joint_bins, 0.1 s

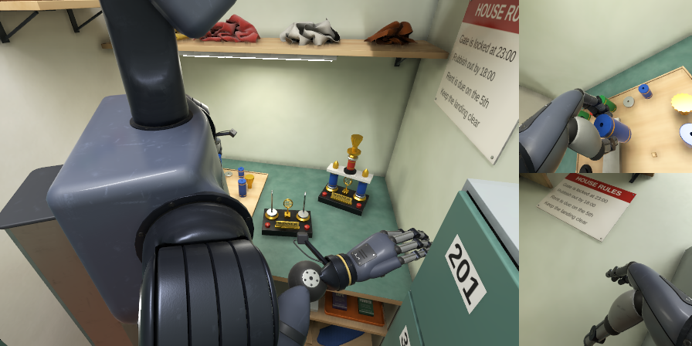R joints -11 13 -38 128 -70 -45 63, 469 -83 1138, 84 -2 -54, 54 -2 84, 96, tips 15 -12 123, 21 106 124, 4 106 125, -13 107 122, -28 104 102. L joints -38 32 55 101 23 -68 42, 193 708 985, -1 1 -100, -26 -96 -1, 29, tips 15 -24 124, 24 -68 125, 6 -68 125, -10 -43 56, -22 -42 51. Torso joints 879. Base. Camera 78 -361 1602, 24 80 -55, 96 -29 -1

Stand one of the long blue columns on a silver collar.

128 128 128 128 128 128 128 255 128 128 128 128 128 128 128 128 128 128 128 128 128 128 128 128 128 121 138 127 126 129 38 128 128 128 128 128 128 128 128 128 128 128 128 128 128 128 128 128 128 128
